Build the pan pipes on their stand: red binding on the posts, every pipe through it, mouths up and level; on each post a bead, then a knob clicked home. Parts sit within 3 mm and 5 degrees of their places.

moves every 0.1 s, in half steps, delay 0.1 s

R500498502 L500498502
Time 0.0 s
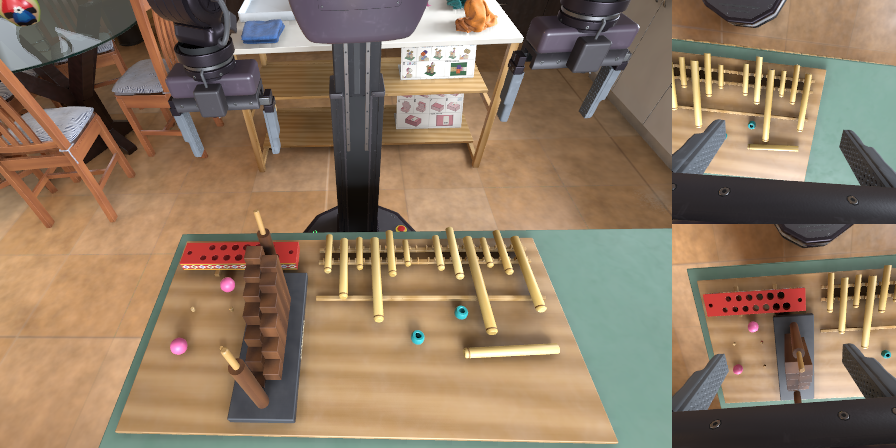C549 R455585365500600500600500501110e404499417 L571579372500600500600500501110e611489434

R500494502 L500494502
R500482504e504484496 L500482502e496482494
R500466504e502466496 L498466504e498466494
R500454502e504456496 L498452504e496456496
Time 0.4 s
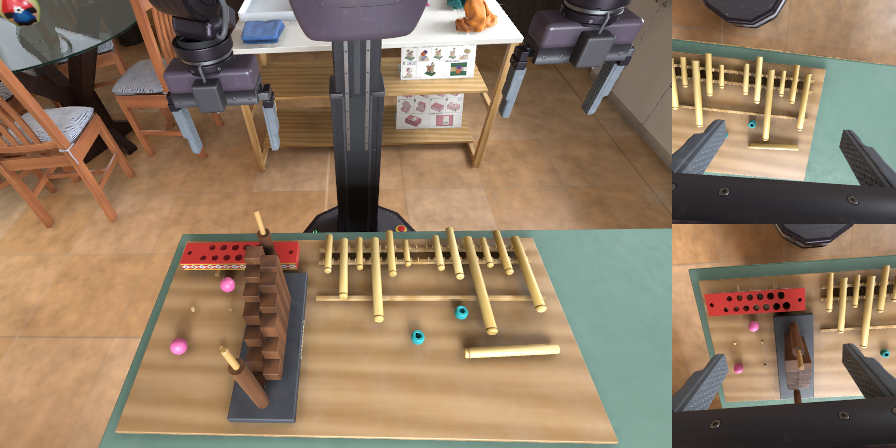C549 R455582365500600500600500501110e404498417 L571576372500600500600500501110e611488434

R498450504e504456498 L500448504e494456498
R498450504e504458498 L500450502e494458496
R500458502e504460496 L500458502e496460494
R500462500e504462494 L500464502e496462492
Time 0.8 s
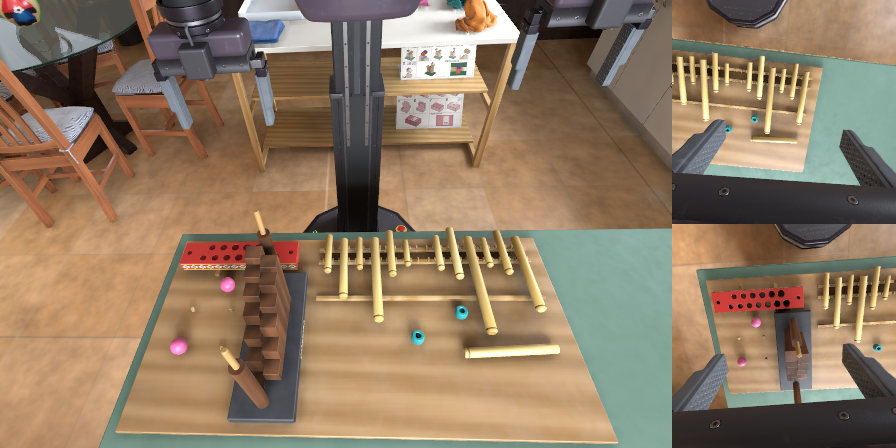C549 R455571365500600500600500501110e404486418 L571565372500600500600500501110e611476434

R500462502e504462496 L500462502e496460494
R500462502e504462496 L500462504e498460494
R498466504e502464494 L500466504e498462492
R498480504e502474494 L498480504e498474490
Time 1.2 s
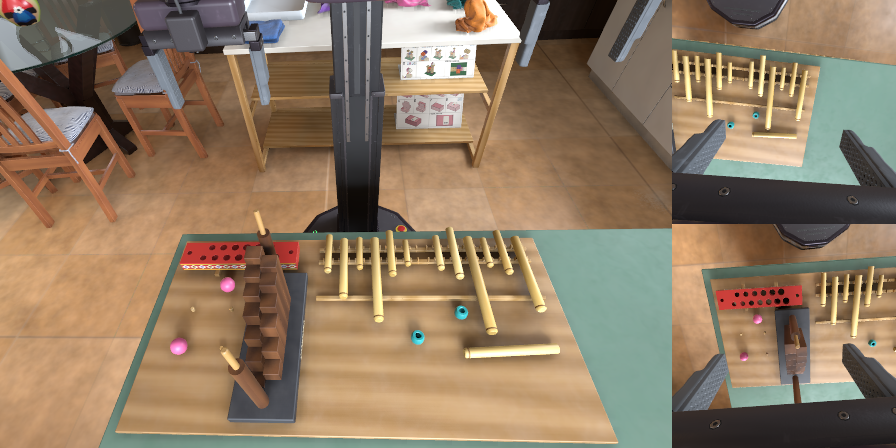C549 R455563365500600500600500501110e404477417 L571557372500600500600500501110e611467434

R500494504
hold
hold
L500496502
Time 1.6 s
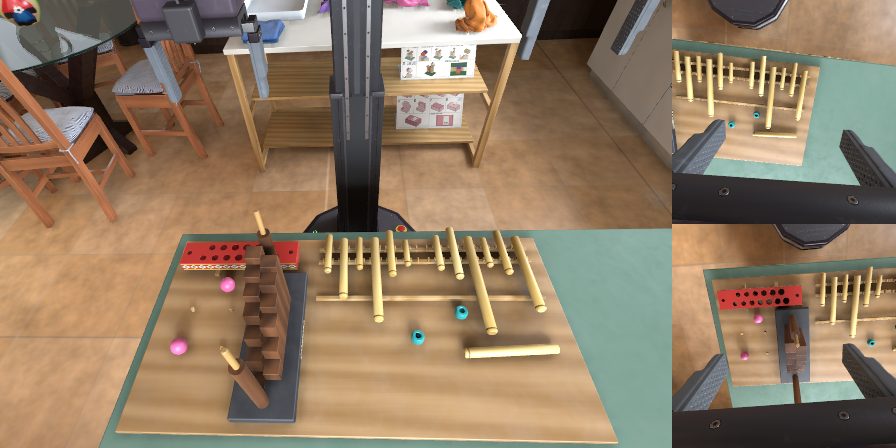C549 R455562365500600500600500501110e404476417 L571556372500600500600500501110e611466434

hold
B500500496
B502499484
B504498467
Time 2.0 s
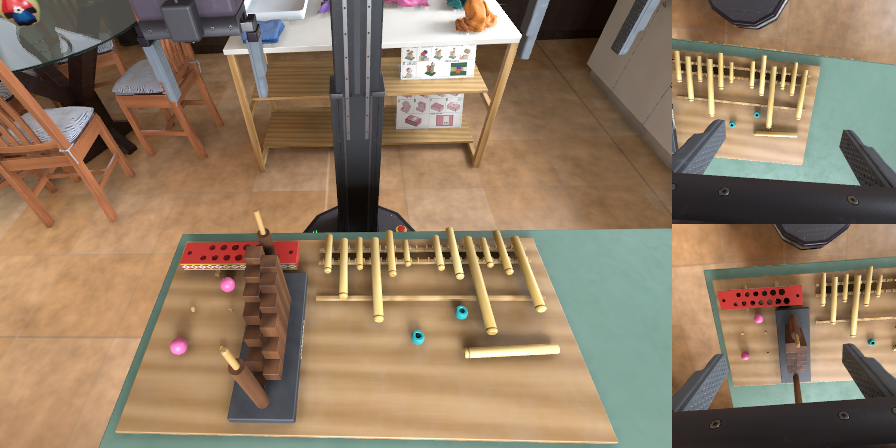C549 R453562366499600500600501499110e402476419 L569556371500600500600500499110e610466432

B506498452
B507497441
B508496435
B508496434
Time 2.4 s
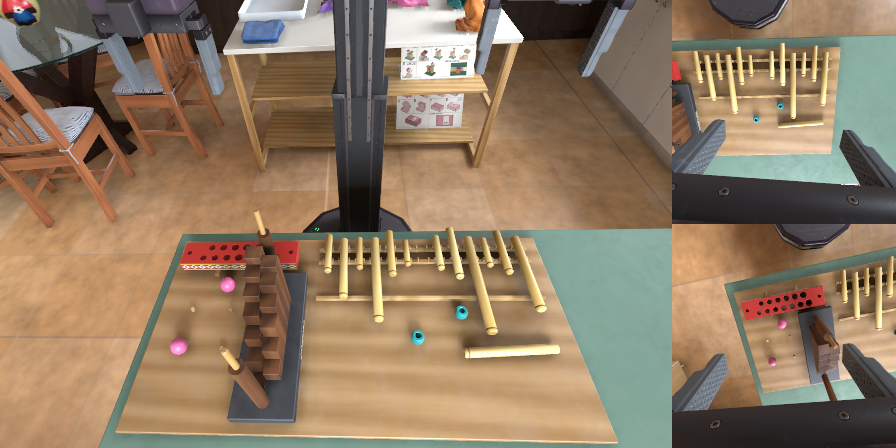C549 R433562373500600500598501482110e392476434 L548556358500600500598500482110e598466411

B507497438
B506498446
B504498458
B503499474
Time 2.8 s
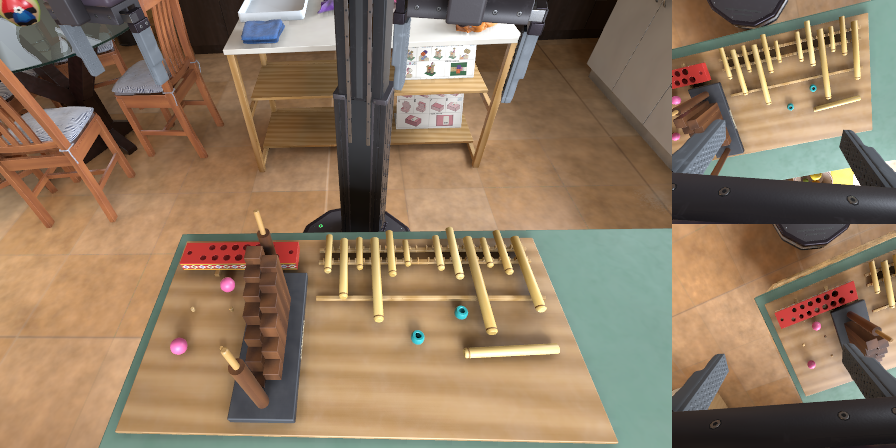C549 R414562385500600500594500466110e384476452 L525556351500600500594500466110e584466394

B501499490
hold
hold
hold
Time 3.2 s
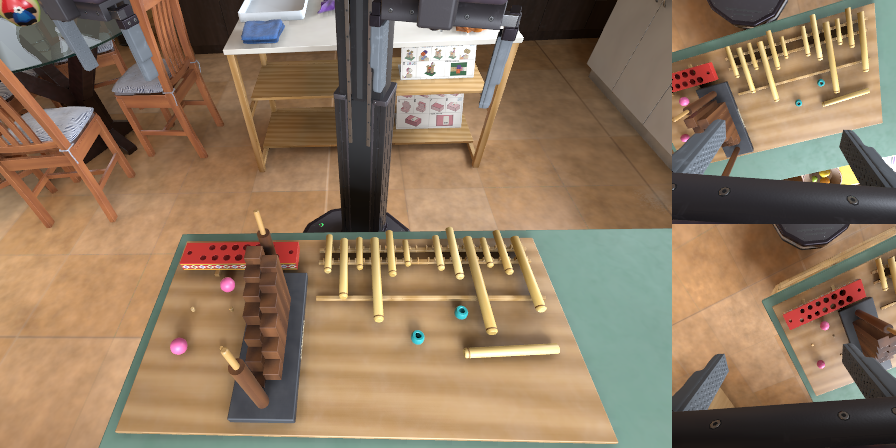C549 R412562386500600500593500464110e383476453 L523556350500600500593500464110e582466393

hold
hold
L496508500497512503460
L495518498495528509460
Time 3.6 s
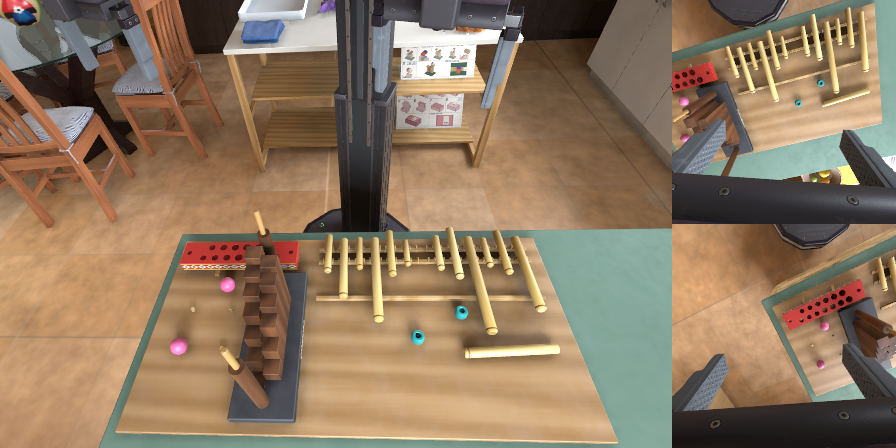C549 R412562386500600500593500464110e383476453 L522557350499600499592501461110e583467392

L497522497491550515460
L496520495487568521500
L497518497482576523460
L496516500478576520470
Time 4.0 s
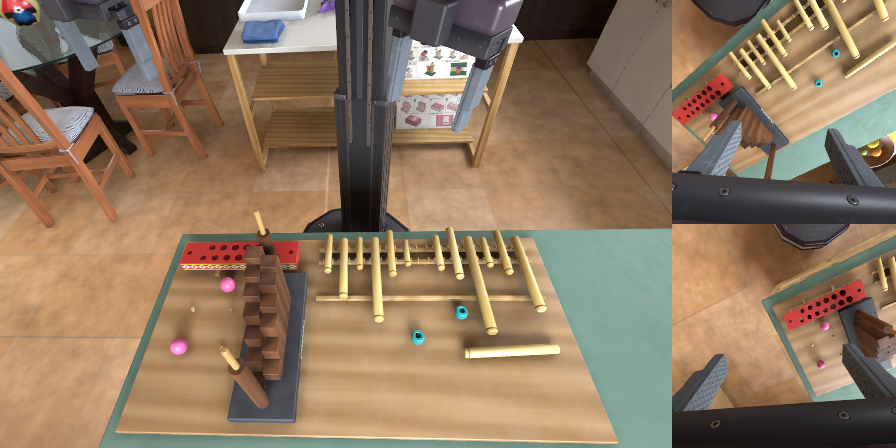C549 R412562386500600500593500464110e383476453 L521562348483598494563506423070e592472395

L493516499474576520500
L492516497469576520500
L494518496466576517500
L495518498462574514500
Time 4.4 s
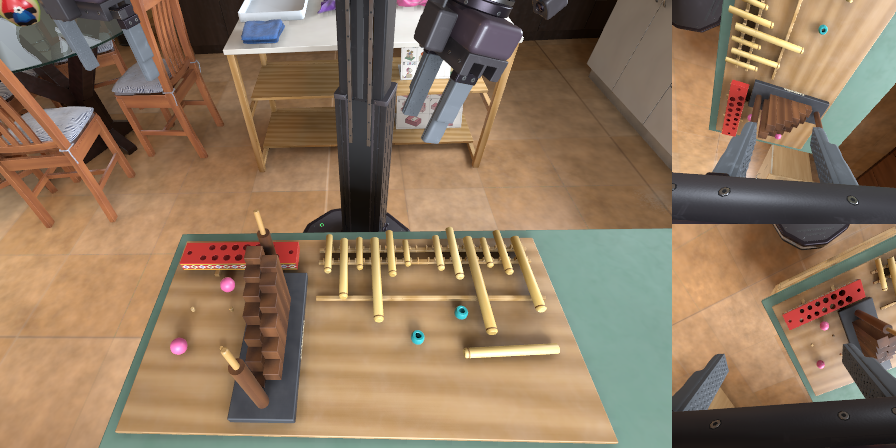C549 R413562386500600500593500464110e383476453 L520566347464593488510491401050e603482400

L495518498458570514500
L495518498455570513500
L497518497451568512500
L497516497450562510500
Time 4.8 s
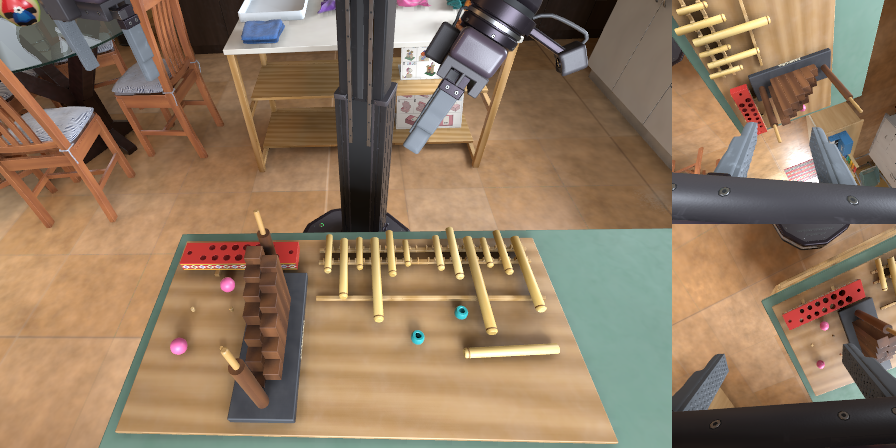C549 R413562386500600500593500464110e383476453 L518570346447583482463458417050e613497406

L496514500457548507500
L496510502467534505500
L497508503473528503500
L500508504475526502500
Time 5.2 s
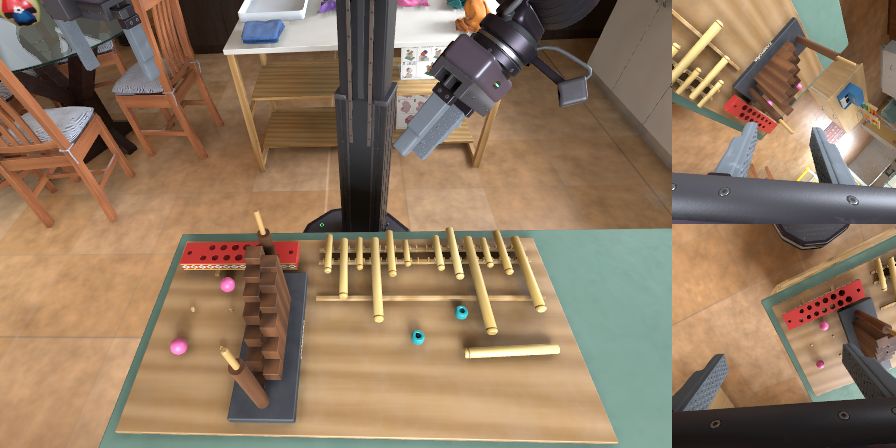C549 R413562386500600500593501464110e384476453 L517573345438575478446438443050e616504409

L496510502467532503500
L496516500450544506500
L496520500438550507500
L497520497433550507500
